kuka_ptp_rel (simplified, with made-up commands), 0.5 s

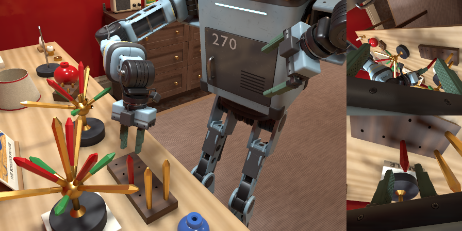R joints 80 22 -77 93 58 -86 51, 511 -64 168, 25 7 -97, -29 96 -1, 36. L joints 78 73 -45 134 -51 76 -162, 276 187 401, -14 -69 -71, 64 48 -59, 110. Torso joints 501. Base. Camera 921 436 697, -64 -54 -55, -66 75 2

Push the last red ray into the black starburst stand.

R: PTP_REL {A1 -1.45, A2 -1.05, A3 -0.69, A4 -2.84, A5 -1.48, A6 2.11, A7 -1.15}
L: PTP_REL {A1 -0.04, A2 0.03, A3 0.01, A4 -0.08, A5 0.03, A6 0.03, A7 -0.11}
